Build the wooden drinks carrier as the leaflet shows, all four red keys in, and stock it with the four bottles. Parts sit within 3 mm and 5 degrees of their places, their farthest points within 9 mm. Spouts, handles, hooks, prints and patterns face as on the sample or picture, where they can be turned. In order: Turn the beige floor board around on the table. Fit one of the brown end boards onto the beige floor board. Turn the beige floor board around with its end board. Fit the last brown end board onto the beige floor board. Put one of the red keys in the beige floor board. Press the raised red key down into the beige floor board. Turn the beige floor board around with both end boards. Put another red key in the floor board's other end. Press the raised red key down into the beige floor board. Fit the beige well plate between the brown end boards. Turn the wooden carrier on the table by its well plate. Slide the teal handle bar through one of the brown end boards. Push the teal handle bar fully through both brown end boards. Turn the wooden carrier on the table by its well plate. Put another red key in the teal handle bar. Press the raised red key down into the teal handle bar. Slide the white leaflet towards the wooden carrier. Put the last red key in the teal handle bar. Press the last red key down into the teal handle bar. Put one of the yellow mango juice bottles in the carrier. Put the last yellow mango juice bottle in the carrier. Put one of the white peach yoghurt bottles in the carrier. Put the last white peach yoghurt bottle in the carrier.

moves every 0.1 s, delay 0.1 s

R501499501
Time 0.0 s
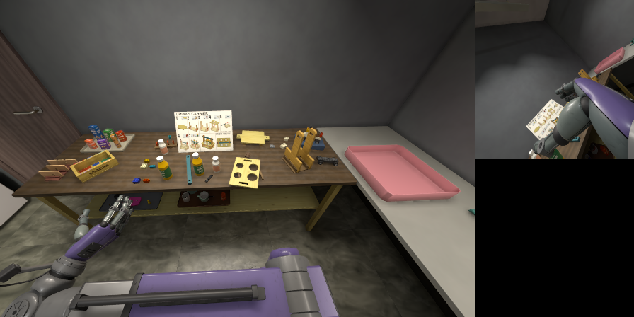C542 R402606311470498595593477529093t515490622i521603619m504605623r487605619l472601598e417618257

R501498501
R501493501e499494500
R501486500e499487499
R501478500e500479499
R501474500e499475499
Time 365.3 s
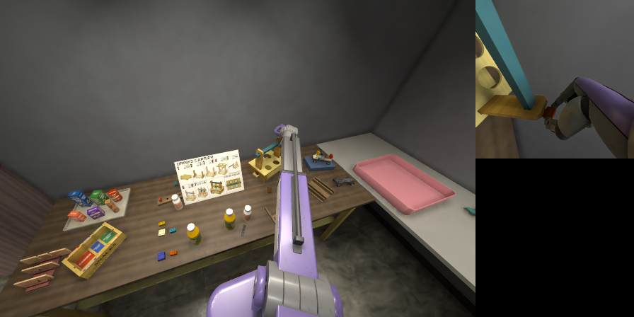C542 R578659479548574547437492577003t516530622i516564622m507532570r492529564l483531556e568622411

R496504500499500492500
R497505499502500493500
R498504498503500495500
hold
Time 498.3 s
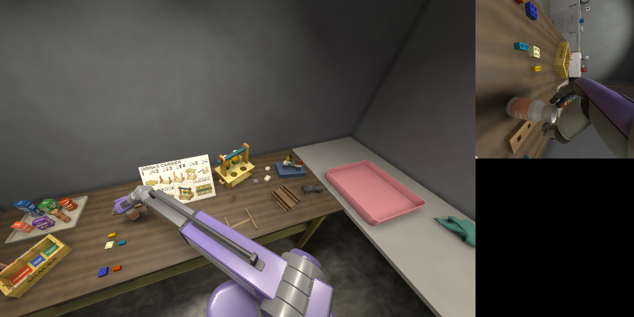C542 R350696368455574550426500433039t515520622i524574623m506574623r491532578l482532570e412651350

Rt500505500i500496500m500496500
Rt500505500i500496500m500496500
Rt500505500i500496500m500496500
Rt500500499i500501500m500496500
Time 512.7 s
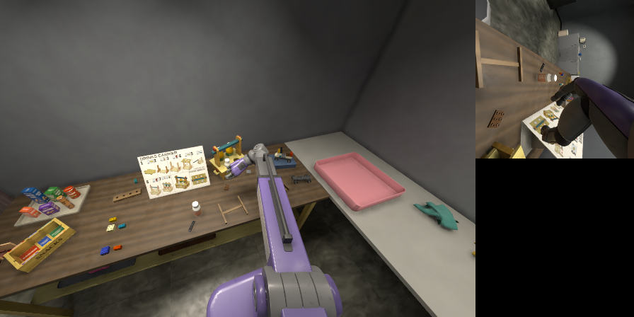C543 R491677404446575538442500418052t515514622i523581623m506581623r492531578l482532570e534634386

R462507456500493501500
R461510458500493500500
R460512458500493500500
R459514461500493501500
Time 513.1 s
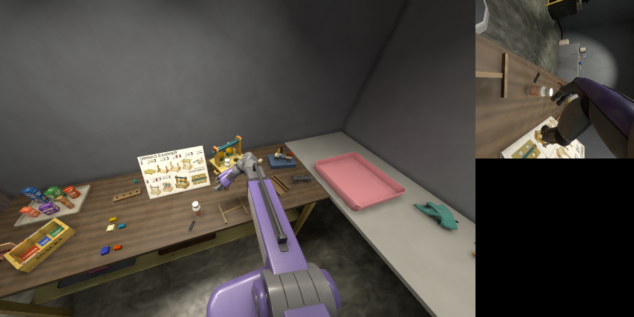C543 R475680386442575533451501413052t515514622i523581623m506581623r492531578l482532570e521636372

R458516463500493501500
R458517466500493501500
R460518468499494500500
R468514475499495500500
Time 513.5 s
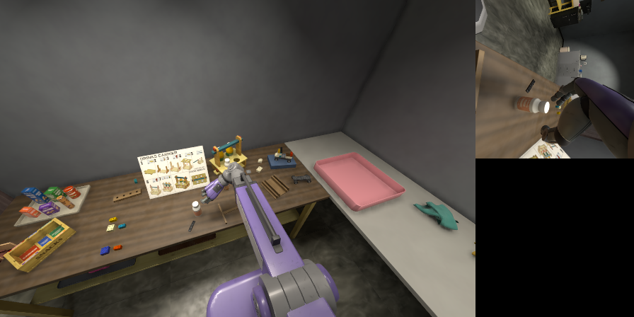C543 R458687372439574528459501409052t515514622i523581623m506581623r492531578l482532570e507641362

R477511482
R488505491500498501500
R496502497
hold
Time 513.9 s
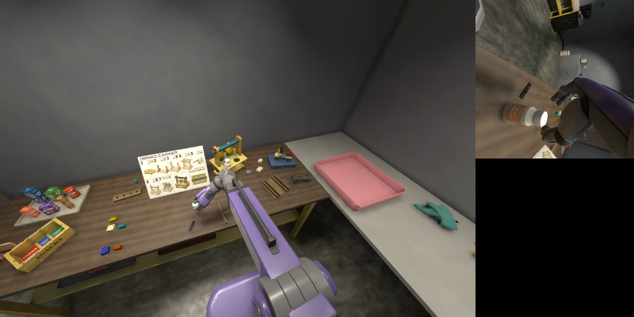C542 R444684366438574526462500408052t515514622i523581623m506581623r492531578l482532570e493639357

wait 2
R501499499
R500500500
R496505502
R492510504
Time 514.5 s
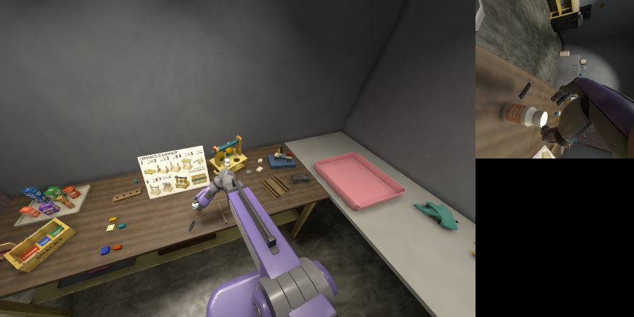C542 R444685366438574526462500408052t515514622i523581623m506581623r492531578l482532570e493639357

R490513505
R490513505t500501500i500498500m500499500
R491512505t500504500i500495500m500495500
R494509503i500495500
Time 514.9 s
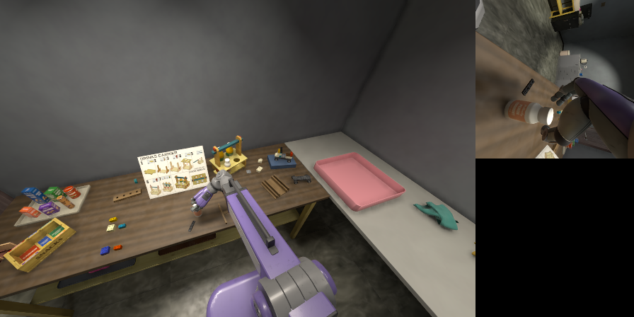C542 R440690368438574526462500408051t515514622i523580623m506580623r492531578l482532570e489643360

R497505501i500495500m500495500
R499501500t500502500
hold
Rt500502500i500498500m500498500
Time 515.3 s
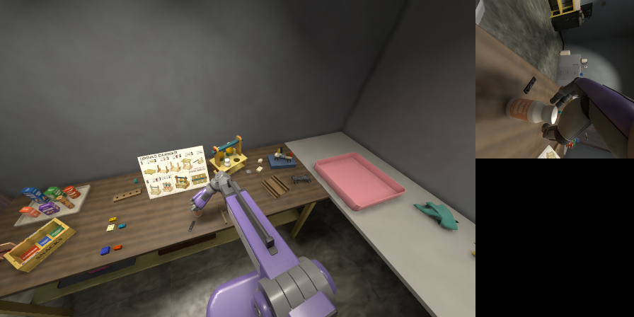C542 R438692369438574526462500408041t515518622i523574623m506575623r492531578l482532570e488646361

Rt500503500i500496500m500496500
Rt500504500m500496500
Rt500504500i500496500m500496500
Rt500504500i500496500m500496500
Rt500501500i500496500m501496500
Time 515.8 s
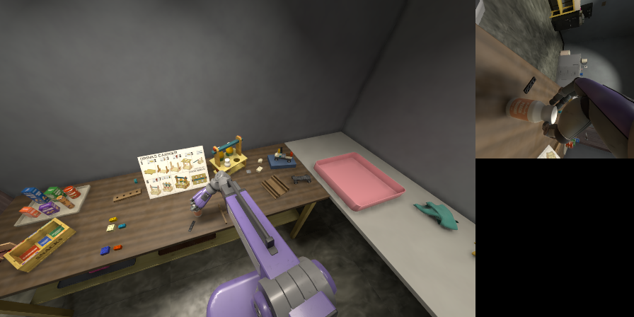C542 R438692369438574526462500408034t515522622i523570623m506570623r492531578l482532570e487646361

Rt500499500i500496500m501496500
Ri500495500m500496500
Ri501500500m500495500
Rt501510498i500497499m500498499r500500498l501500500
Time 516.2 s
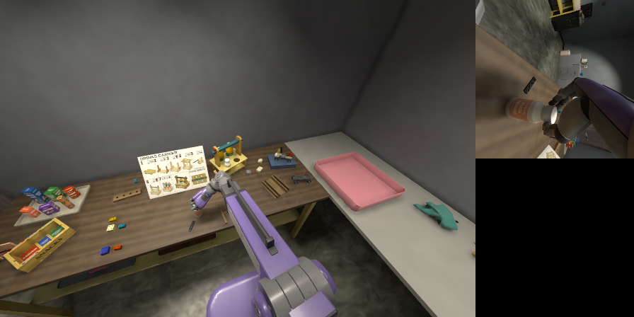C542 R438692369438574526462500408031t515521622i523566623m507566623r492531578l482532570e487645361

Rt501519495i499494498m500495497r500499496l501499497
Rt502524493i498490497m499492496l502499496
Ri498489497m499490496r500499496
Ri499488497m499489496r500499496l502499496
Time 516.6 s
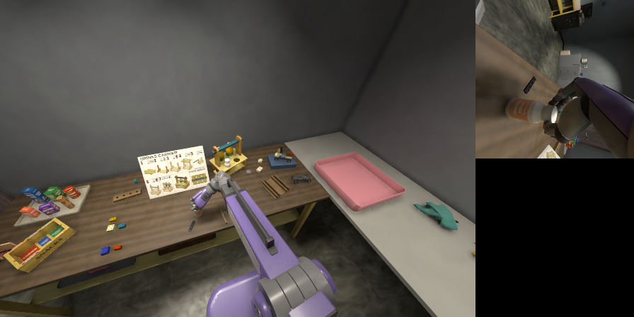C542 R438692369438574526462500408027t515524621i524566623m506566622r492530576l482531568e487645361

Rr500499496l501499496
Rr500499496l501499496
R501497500r500499496l501499496
R501488500r500499496
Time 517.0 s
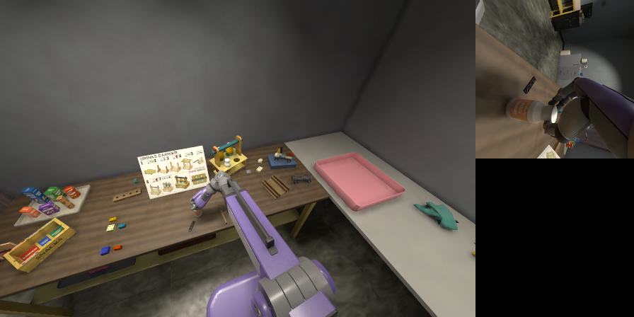C542 R438692369438574526462500408027t515524622i524565623m506565622r492529572l484530563e487645361

R501477500r500499496l500500498
R502467499r500499496l500501498
R502462499
R502465499r500500497l500501499
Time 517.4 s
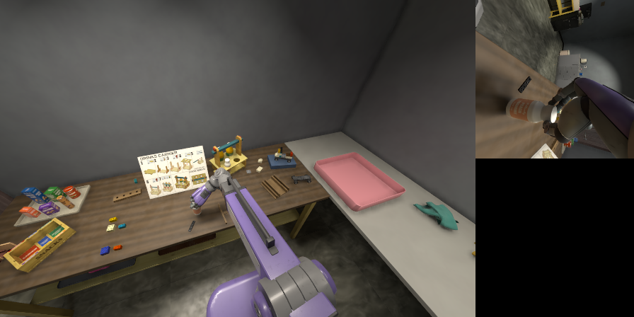C542 R438685369438574526462500408027t516523622i524565623m506565622r492528568l483530559e488640360

R501473499
R501484499
Rr500501498l501500499
hold
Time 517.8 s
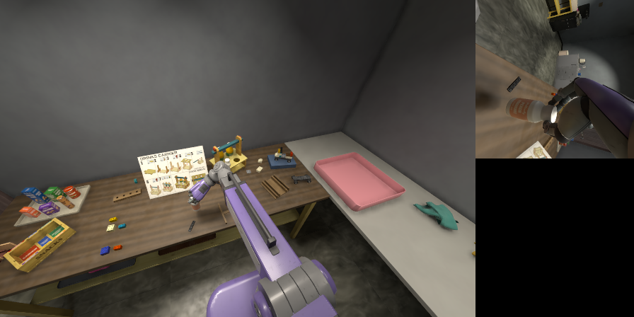C542 R439674369438574526462500408027t516523622i524565623m506565622r492528566l483531558e488631360

hold
Rt501521493r499500498
hold
R501499501
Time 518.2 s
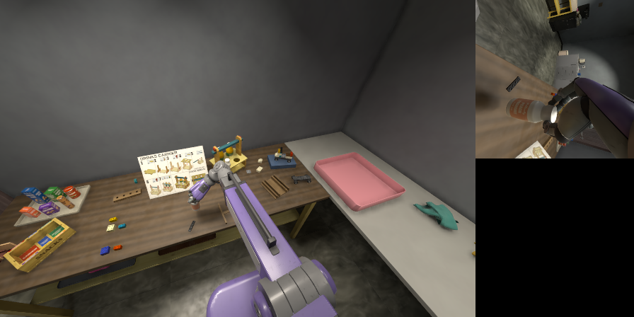C542 R439674369438574526462500408027t516523622i524565623m506565622r492529565l484531556e488631360

hold
hold
R502498499
hold
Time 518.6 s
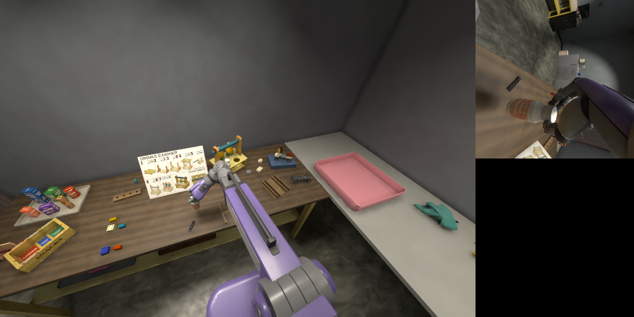C542 R438675369438574526462500408027t516524622i524566623m506565622r492528564l483531556e488631360

hold
R511493507500503500500
R522487515500506500500
R533482525500509500500
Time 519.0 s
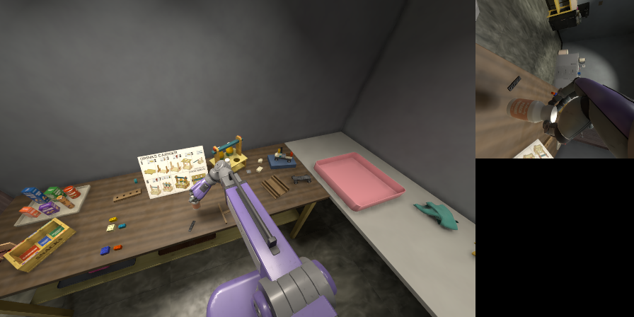C542 R441673371439574527460500408027t516524622i524565623m506565622r492528564l483531556e489631361

R539481532500511500500t500521493m500490496l500500501
R541481539500511500500
R541482542500511500500
R539484544501510500500
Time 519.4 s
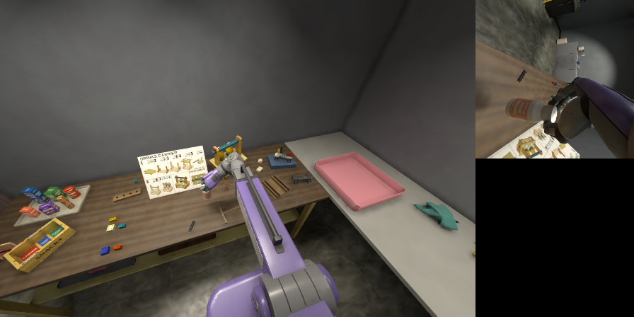C542 R455667384443574535448499415027t515524622i524565623m506565622r492528564l483530556e501625366

R539486545501510500500
R537488546500509499500
R537488548500509499500
R535490549501509500500
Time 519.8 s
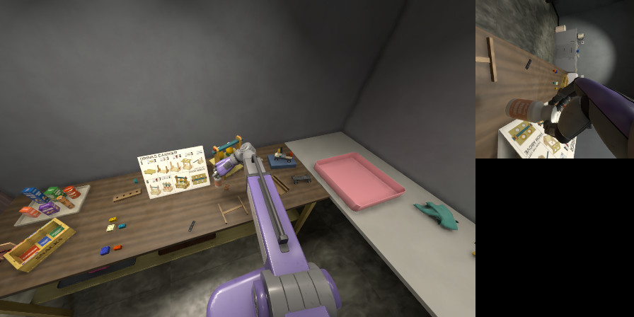C543 R476668402448575541438499422027t515524622i524565623m507565622r492528564l483530556e519628378

R535491550501509500500
R533493550501509500500
R532494552500510500500
R529496553500510500500
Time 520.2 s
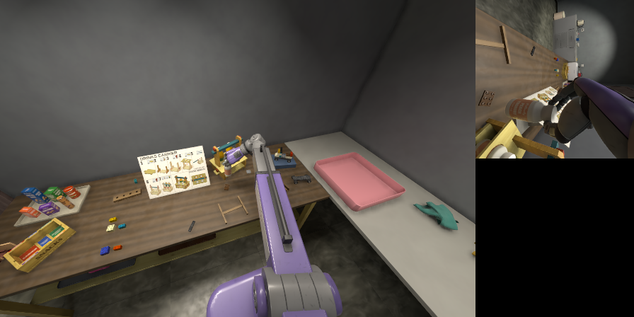C543 R489665422453574547429500430027t515524622i524565623m507565622r492528564l483530556e530625393

R527497554501510500500
R524500554501511499500
R521503555501512499500
R514509554500512500500
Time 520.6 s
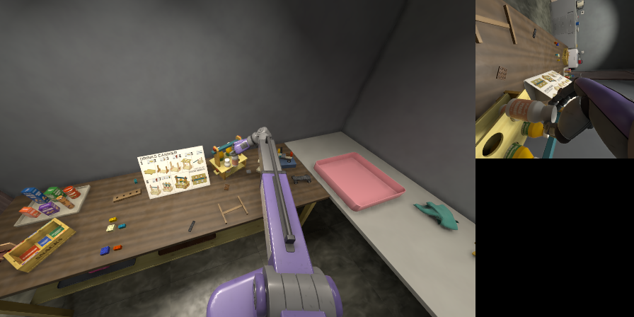C543 R499666444460575553420500440027t515524622i524565623m507565622r492528564l483530556e539625409

R507513551501510500500
R499514540501507500500
R495513528
R495507513
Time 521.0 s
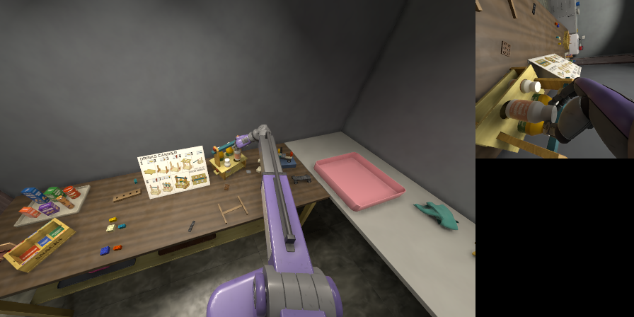C543 R502671463466575557413499450027t515524622i524565623m507565623r492528564l483530556e541629424

hold
hold
R500498498
hold
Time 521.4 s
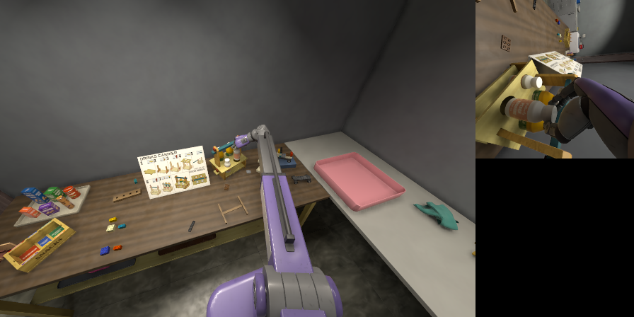C543 R501673465467575558413500450027t515524622i525565623m507565623r492528564l483530556e540631427

hold
hold
Rt502521494
hold
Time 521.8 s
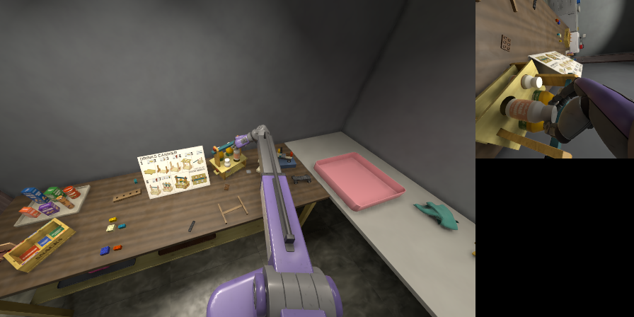C543 R501673465467575558413500450027t515524622i524565623m507565623r492528564l483530556e540631427

hold
R500497498
hold
hold
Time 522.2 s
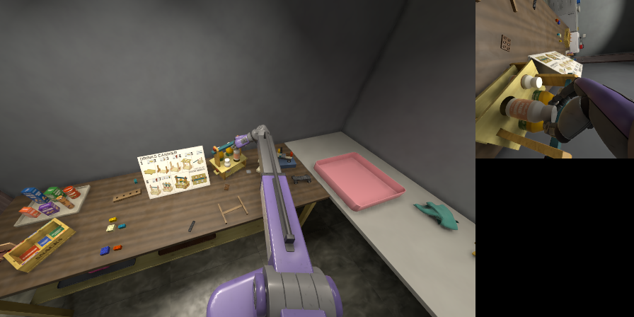C543 R501672465467575558413500450027t515524622i525565623m507565622r492528564l483530556e540631427

R501498499
hold
R501499499
R500500499
R500502499
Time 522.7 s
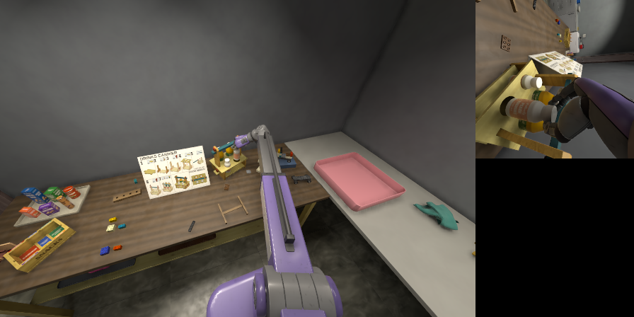C543 R501673465467575558413500450027t515524622i525565623m507565622r492528564l483530556e540631427

R500504498
R500506498
R500506498
R500505499
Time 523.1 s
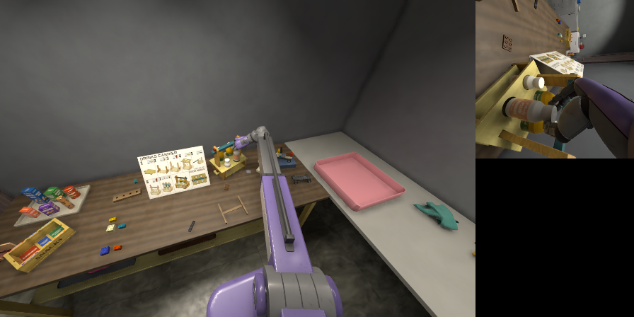C543 R500675465467574558413500450027t515524622i525565623m507565622r492528564l483530556e540633426

R500504499
R500502499
hold
hold
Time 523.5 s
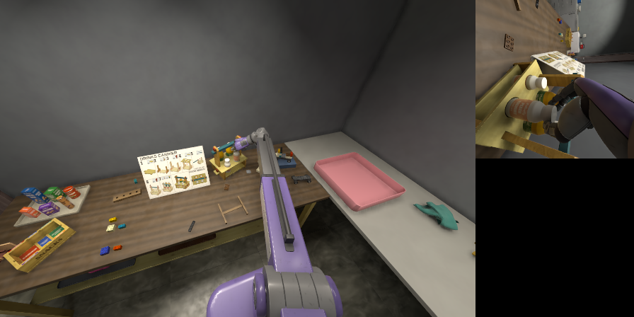C543 R500677465467575558413500450027t515524622i525565623m507565622r492528564l483531556e539635427

hold
hold
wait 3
R501508499
R501518499
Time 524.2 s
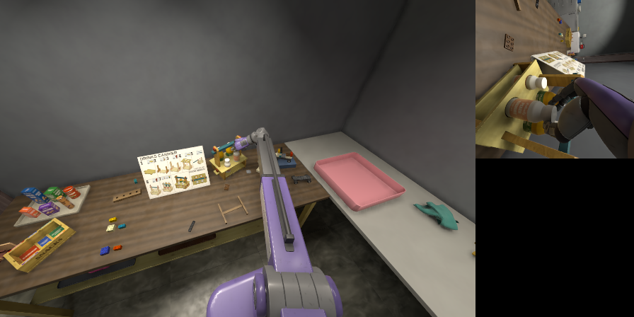C543 R500677465467575558413500450027t515524622i525565623m507565622r492528564l483530556e539635427

R501525499499501500500
R500524499
R500519499
R501513499
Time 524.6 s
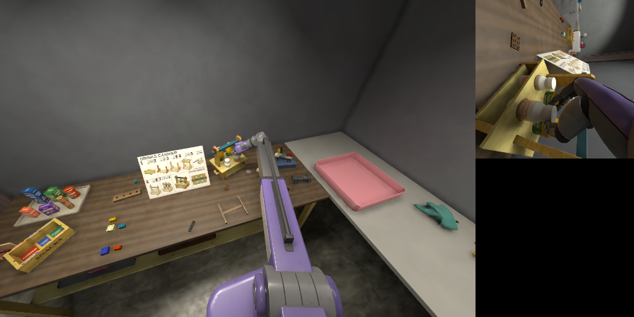C543 R500686465467575557413499451027t515524622i525565623m507565622r492528564l483530556e539643427

R501508499
R501505499
R500502499
hold
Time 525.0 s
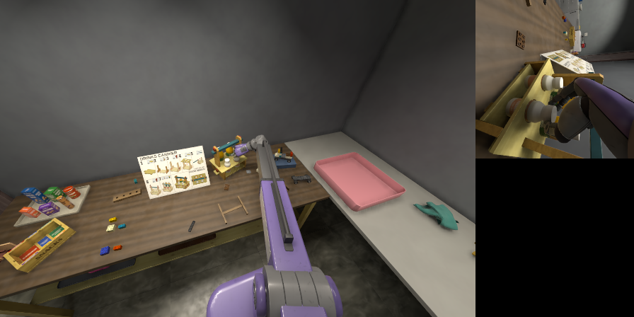C543 R500691465467575557413499451027t515524622i525565623m507565622r492528564l483531556e539647427

hold
R501499499t501511497i498494499m500495498r500500499
Rt501500500i501500500m500501500r500500501
Rt500499500i500501500r499500500
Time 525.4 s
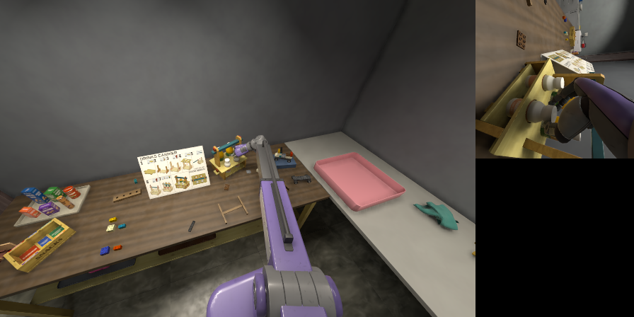C543 R500691465467575557413499451028t515523622i524566623m507566623r492528564l483531556e539647427

Rr500500499
Rt500499500i500501500m500501500r500500499
Ri500501500
Rt500495500i500505500m500505500r500500501l500500501
Rt500493500i500509500m500510500r500501506l500500502
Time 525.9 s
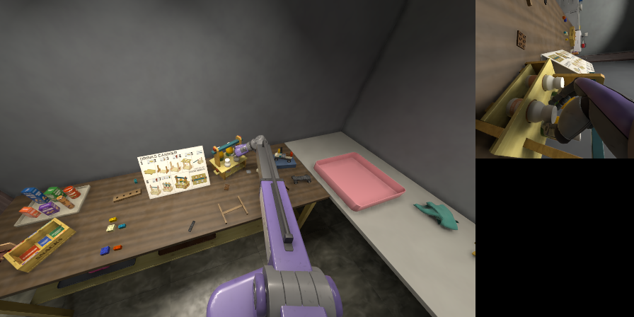C543 R500691465467575557413499451032t515521622i525568623m507568623r492528565l483531557e539647427

R500499499i499510500m500510500l500501508
Rt500498500r500502509
Rr499502507l500501507
Rr500501503l500500502
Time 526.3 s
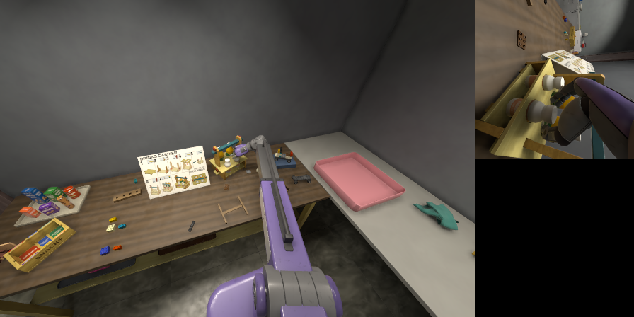C543 R500691465467575557413499451048t515515622i524578623m507578623r492529572l483531563e539647427

Rr500501503l500501506
Rr500501502
R503494495
R506485489
R512472482t500497500i500504500m500504500
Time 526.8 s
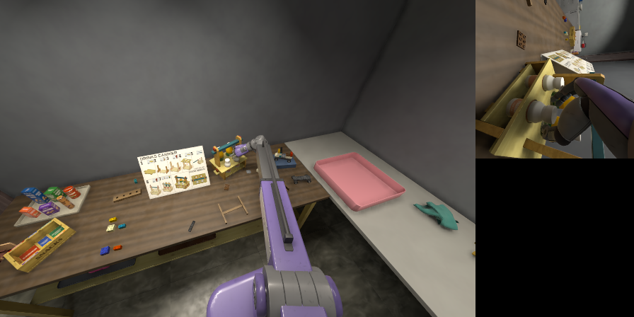C543 R500691465467575557413499451048t515516622i524579623m507579623r492531578l482532570e539647427

R518461478t500493500i500507500m500508500
R527462477t500490500i500510500m500510500
R538472480t500492500i500508500m500508500
R545484483
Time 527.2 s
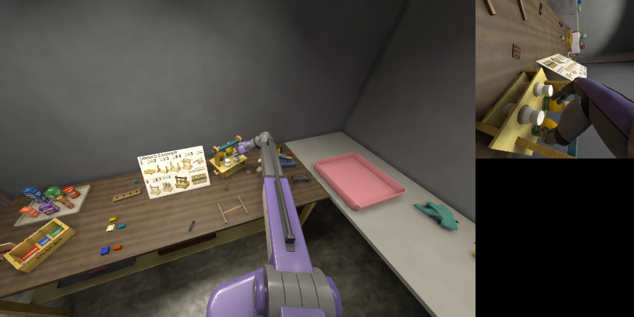C543 R507678457467575558413500451061t515510622i524586623m507586623r492532578l482532570e545636419

R548489485
R543492486
R535493489
R524495492
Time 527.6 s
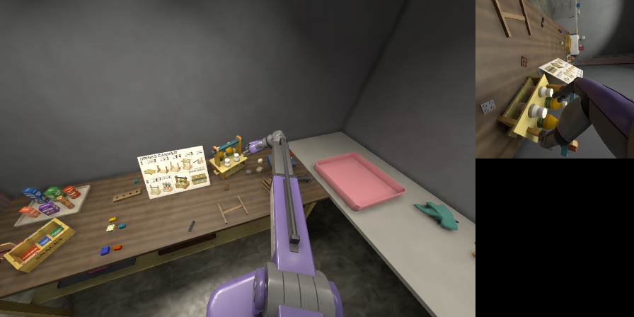C543 R525673451467575558413499451070t515505622i524590623m507590623r492532578l482532570e560632413

hold
hold
R500499500
hold
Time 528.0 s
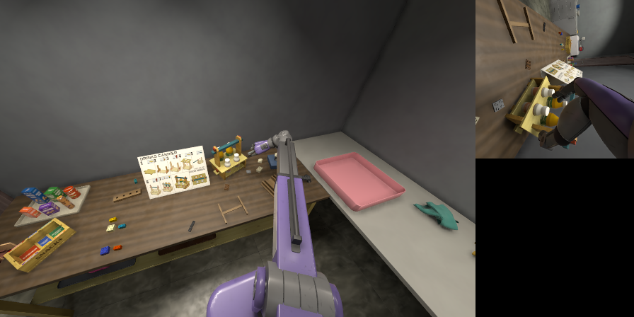C543 R531672449467575557413499451070t515505622i524590623m507590623r492532578l482532570e565631412

hold
hold
hold
hold
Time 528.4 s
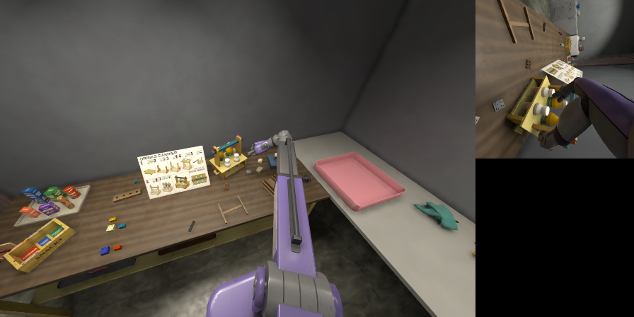C543 R531672449467575557413499451070t515505622i524590623m507590623r492532578l482532570e565631412

hold
hold
hold
hold
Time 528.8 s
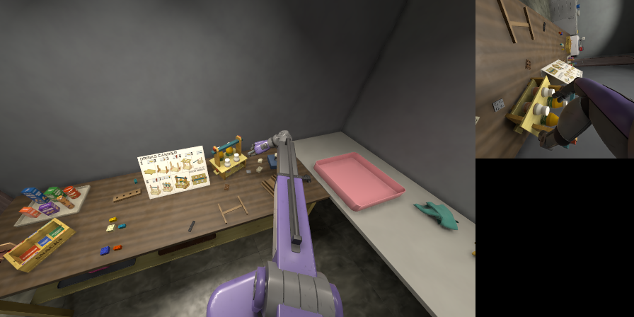C543 R531672449467575557413499451070t515505622i524590623m507590623r492532578l482532570e565631412

done
